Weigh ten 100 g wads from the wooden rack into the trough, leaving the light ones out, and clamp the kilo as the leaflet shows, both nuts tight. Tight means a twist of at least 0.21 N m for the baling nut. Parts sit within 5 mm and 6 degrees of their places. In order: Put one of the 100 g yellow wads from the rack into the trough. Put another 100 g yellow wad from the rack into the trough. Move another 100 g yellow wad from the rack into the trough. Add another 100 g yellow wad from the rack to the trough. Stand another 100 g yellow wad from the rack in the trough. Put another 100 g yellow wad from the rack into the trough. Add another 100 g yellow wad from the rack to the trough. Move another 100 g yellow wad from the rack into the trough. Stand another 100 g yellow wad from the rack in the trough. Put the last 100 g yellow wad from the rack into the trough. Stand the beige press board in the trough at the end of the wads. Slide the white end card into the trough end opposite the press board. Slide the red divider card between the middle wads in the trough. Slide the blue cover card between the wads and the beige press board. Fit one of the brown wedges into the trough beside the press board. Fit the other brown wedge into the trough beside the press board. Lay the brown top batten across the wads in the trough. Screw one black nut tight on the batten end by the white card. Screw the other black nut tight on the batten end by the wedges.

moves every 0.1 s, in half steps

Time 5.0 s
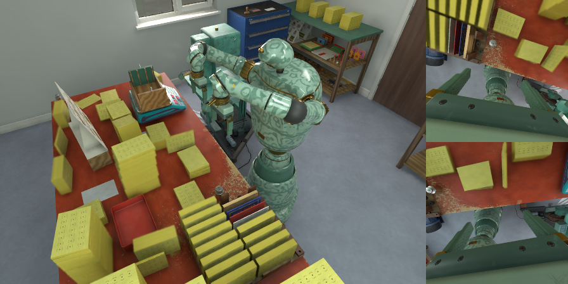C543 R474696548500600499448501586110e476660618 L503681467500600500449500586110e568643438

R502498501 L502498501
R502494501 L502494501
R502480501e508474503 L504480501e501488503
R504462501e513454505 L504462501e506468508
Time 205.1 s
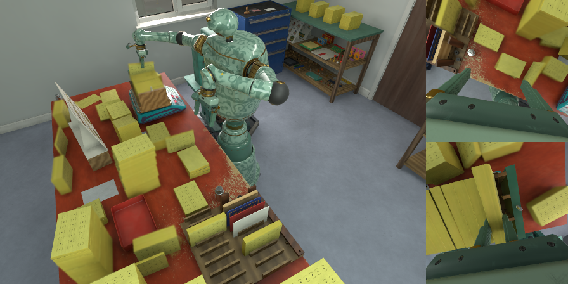C543 R363720692487599495460500592024e440677708 L482691492481597486440500580110e559644470

R513534505
R521514507501500498500
R508508503506500489500
R491512495509500480500
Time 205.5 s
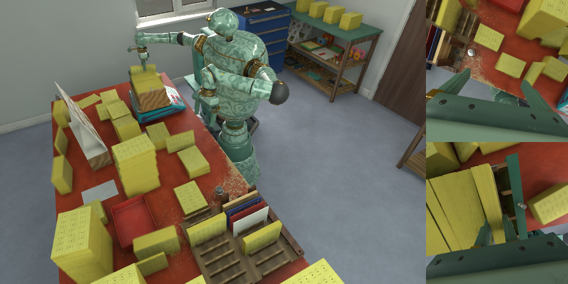C543 R364724693492600497460499592024e441677709 L482690492481597485440500580110e559644470

R485518495509500480500
R489522496506500483500
R495526496493500485500
R498528495482500485500
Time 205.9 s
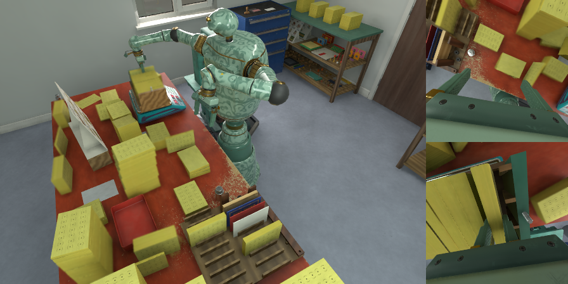C543 R362730691505600496460506592024e432668703 L482691492481597486440500580110e559644470

R499526497484500490500
R498520499
hold
R503502499500500500509
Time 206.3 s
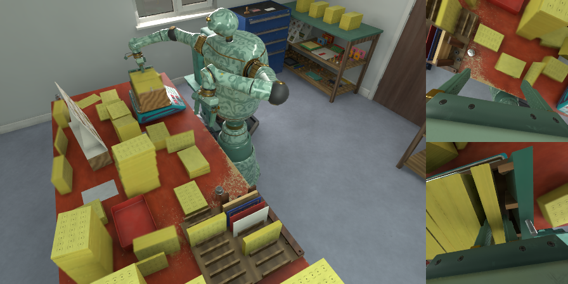C543 R362733691508599491460512591025e428666701 L482691492481597486440500580110e559644470

hold
hold
hold
R500494500
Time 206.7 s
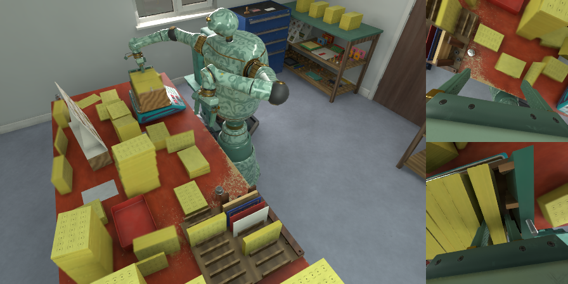C543 R362734691508599491460512591033e428666701 L482690492481597486440500580110e559644470

R499468504
R501440503501500503500
R515426482508500507500e524506521 Le499500502
R527424459513500511500
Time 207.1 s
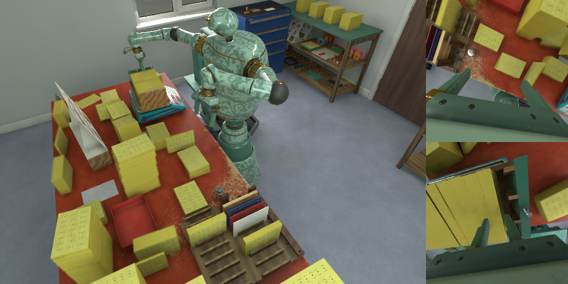C543 R364721689505600494460507591033e431667703 L482690492481597486440500580110e559644470

R537438441513504513500
R543456426509506511500
R546476414504508508500
R549490407500512506500
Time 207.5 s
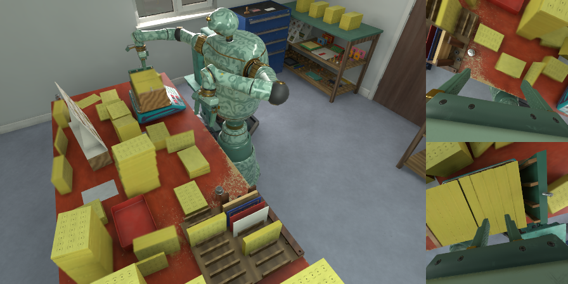C543 R372713672496600500465498594033e437669707 L482691492481597486440500580110e559644470

R550498405498512506500
R552498406496512505500
R552496406495512507500e488496492
R552496404495512507500e481494487
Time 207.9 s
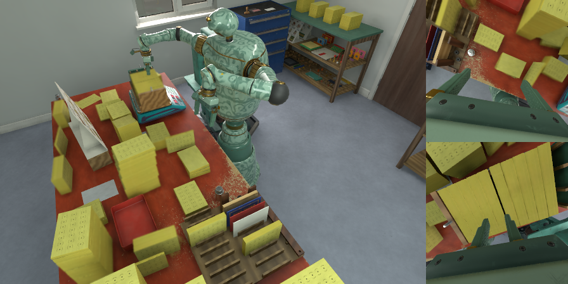C543 R383712652490599500474498597033e436668707 L482691492481597486440500580110e559644470

R550498403496510505500
R550498403496510505500
R552498406498512506500
R554496406498512506500
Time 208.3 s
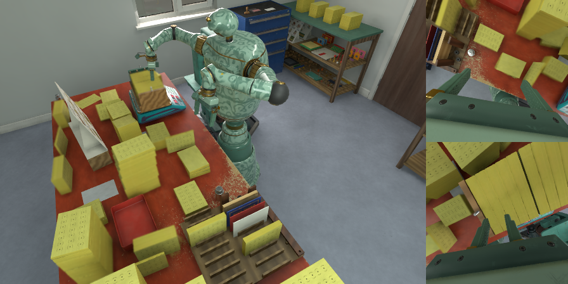C543 R392712634485599500482498598033e428664701 L482690492481597485440500580110e559644470

R552496404495512507500
R552498404495512507500e445460432
R552498406496512505500e444454417
R552496406498510506500e445452409
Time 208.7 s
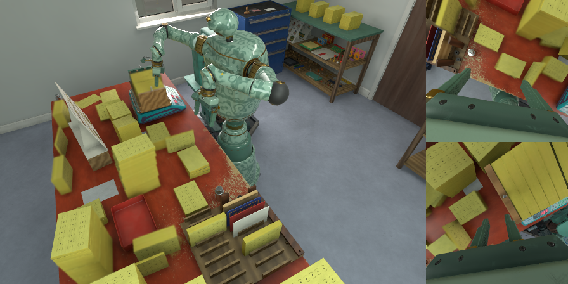C543 R404711611479598500492499600033e416655686 L482691492481597485440500580110e559644470

R552498406497510508500e450454394
R547498413495510507500
R532498445497508503500
hold
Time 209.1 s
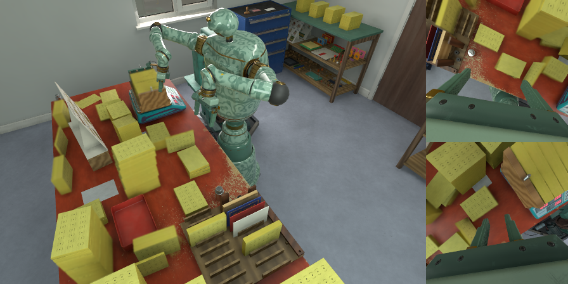C543 R411711596475597500498499600033e408647667 L482691491481597486440500580110e559644470

R503500499
hold
hold
B501504505
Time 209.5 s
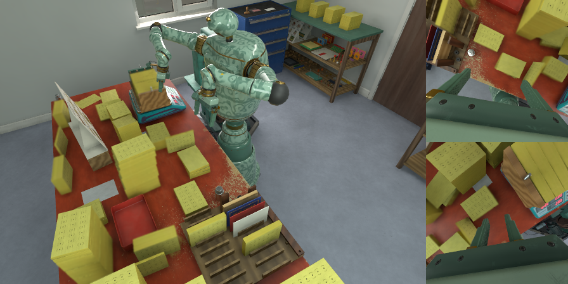C543 R411711596475597499498500600033e408647666 L482691491481597486440500580110e559644470

B504511515
B506519526
B508527536
B510534545
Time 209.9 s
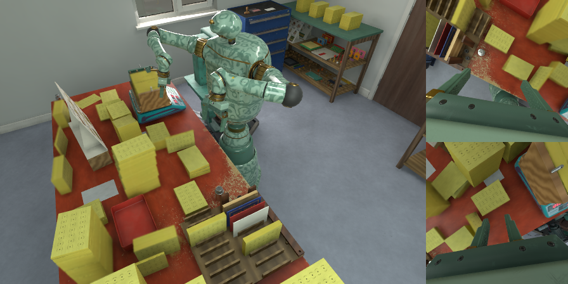C543 R415711581476597497491500600033e406647650 L492690481482597484434500575110e571644465

B512541553
B514547561
B515552569
B515556574
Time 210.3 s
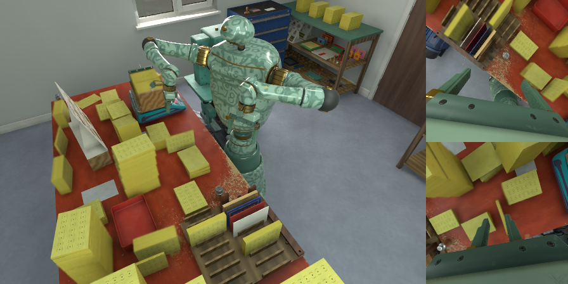C543 R431711536477597493470500596033e408647609 L528691455486597481420500560110e603644457

R504498499 B515559577
B516560579
B516561580
B516561579
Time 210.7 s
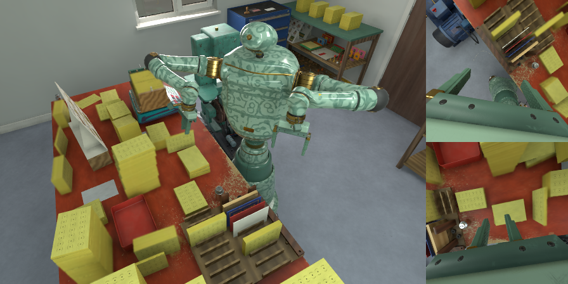C543 R461711491479597488449500586033e421647556 L574691435490597478408500539110e646644454

B516559576
B515555573
B514551568
B513546561
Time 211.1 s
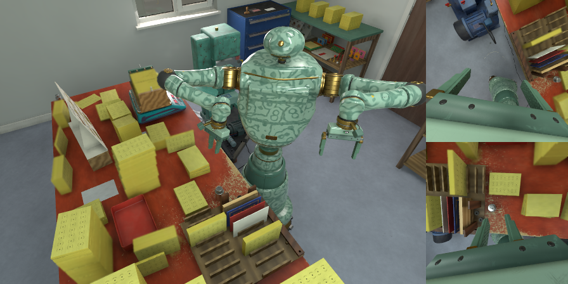C543 R492711460482597484433500575033e444647511 L614691427495597477402500521110e686644461

B512540552
B510534544
B508527535
B506519525
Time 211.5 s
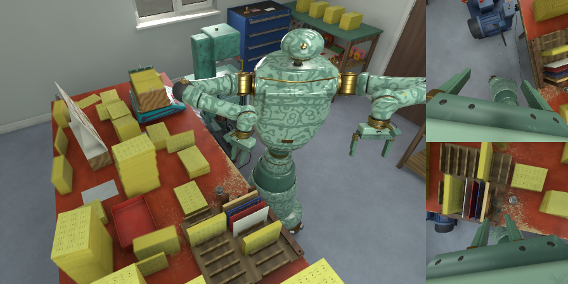C543 R518711442484597481424500565033e463647486 L643691426498597476400500508110e709644470

B504510514
hold
hold
hold
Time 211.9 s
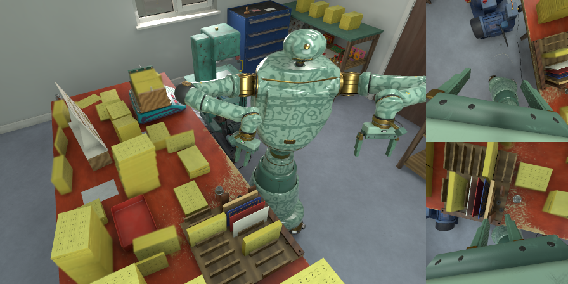C543 R522711440485597481422500563033e466647482 L647690426499597476400500505110e713644472

hold
hold
hold
hold
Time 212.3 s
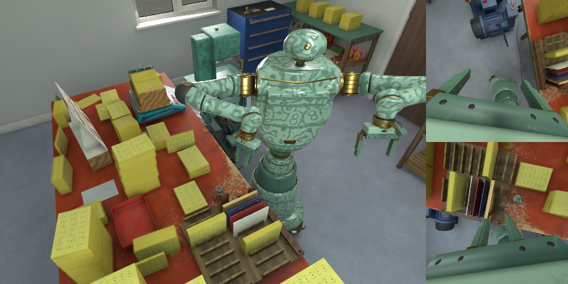C543 R522711440485597481422500563033e466647482 L648691426499597476400500505110e713644472

hold
hold
R503526486504512495492
R501554473508524490500
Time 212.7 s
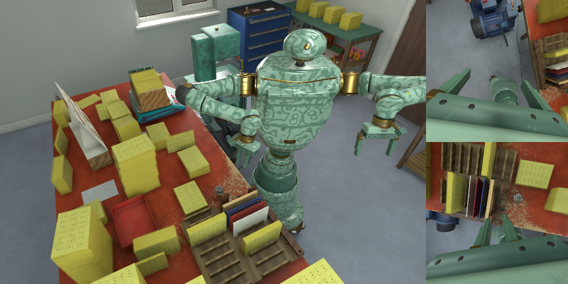C543 R522715438486598484426501567025e467648481 L648690427499597476400500505110e713644472

R501566466511528487500
R503566467511530487500
R503566467509530486500
R503564467509530486500
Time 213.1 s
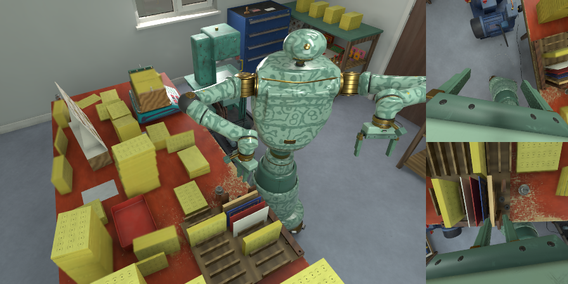C543 R523729430493600494443501582025e469655475 L648690426499597476400500505110e713644472

R503564467509528486500
R502560469508526488500
R503538480505518493500
hold
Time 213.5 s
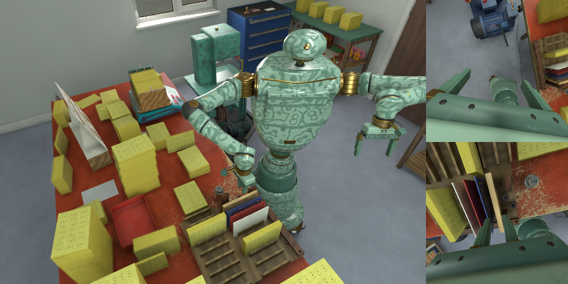C543 R523740425499600501456499590025e472661470 L648691426499597476400500505110e713644472

R500500500
hold
R500506500
R502538501
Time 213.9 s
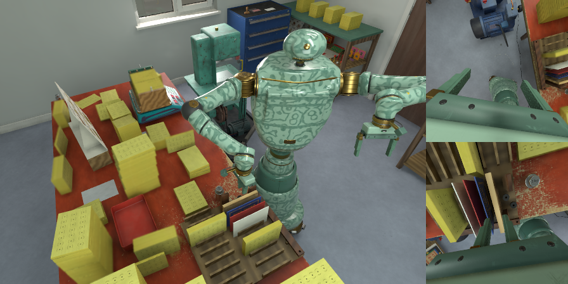C543 R523740425499600500457500590025e472661471 L648690426499597476400500505110e713644472

R502570501
R499572502
R499558502
R499542502
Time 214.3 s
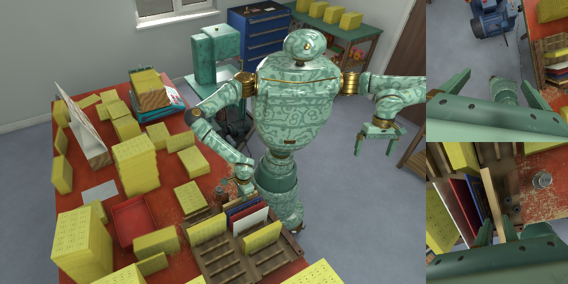C543 R523755425499600500457499590025e474669469 L648691426499597476400500505110e713644472

R501530503
R499516502
hold
hold
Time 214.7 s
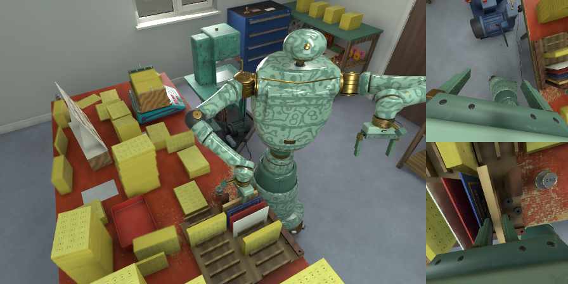C543 R523758425499600500457500590025e475671468 L648691426499597476400500505110e713644472

R502500501500500500475
hold
hold
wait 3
R500494500
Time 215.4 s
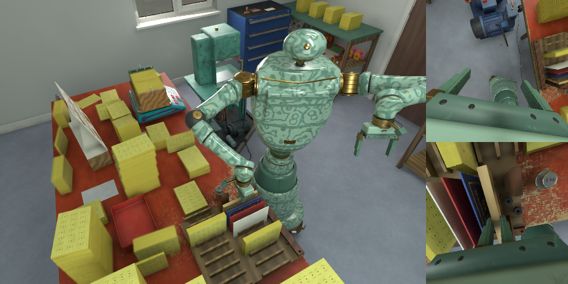C543 R523758425499600500457499590014e475671468 L648691426499597476400500505110e713644472

R500472500
R500446500
R499426502
R499414502
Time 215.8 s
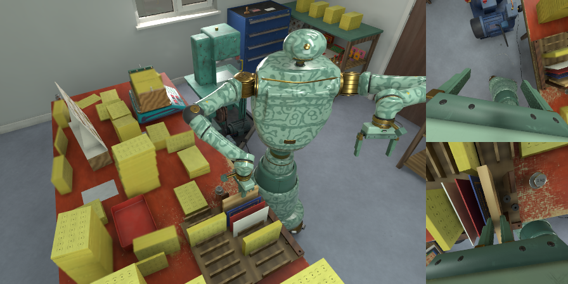C543 R523746425499600500457500590014e473666470 L648691426499597476400500505110e713644472

R500402500
R501394498
R500390500
R500392506500498500500
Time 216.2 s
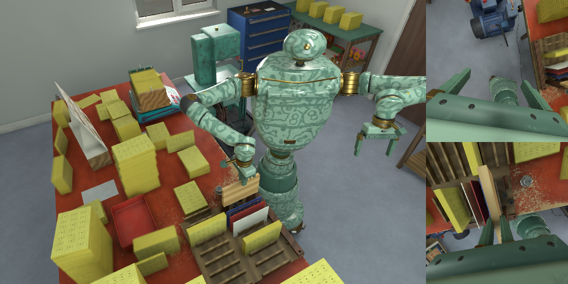C543 R523724425500600500456500590014e471655473 L648691426499597476400500505110e713644472

R499400515499488502500
R498410525499478504500
R498416531497474503500
R496418535497470503500
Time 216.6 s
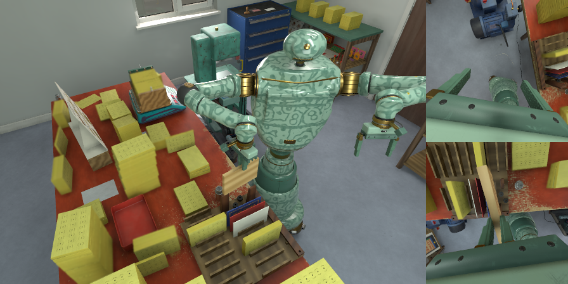C543 R523705431498600498443501582014e469646478 L648691426499597476400500505110e713644472

R498420537496470505500
R498422537496470505500
R498422537498470506500
R497426533499472504500
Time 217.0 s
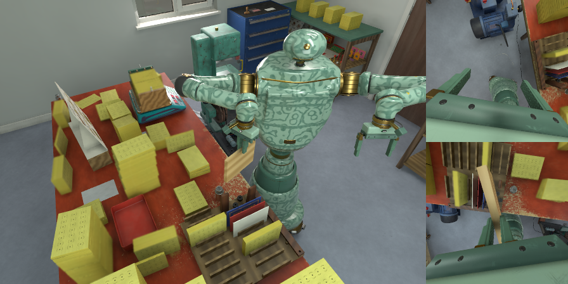C543 R522689439495600494426500567014e467640484 L648691426499597476400500505110e713644472

R499454521499482502500
R499484508
hold
hold
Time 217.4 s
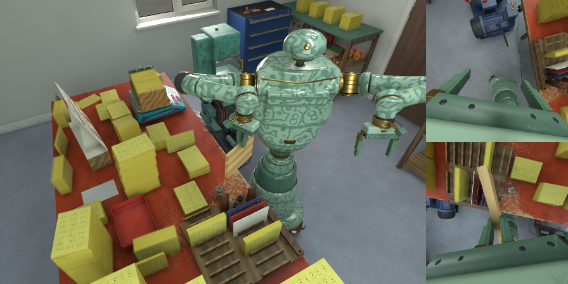C543 R522685440495600494422500563014e467637487 L648691426499597476400500505110e713644472

hold
B499498497
B498493491
B496488485
